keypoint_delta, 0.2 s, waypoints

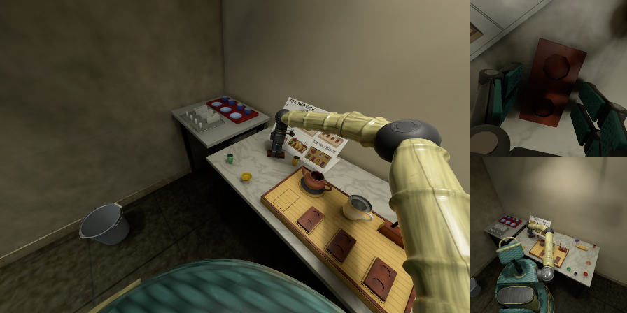R 251 627 740, 0 100 0, -20 0 -98, 72. Base. Camera 654, 0 67 74, 100 0 0

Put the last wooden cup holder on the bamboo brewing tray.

R500506500501500500501500500 B500500500
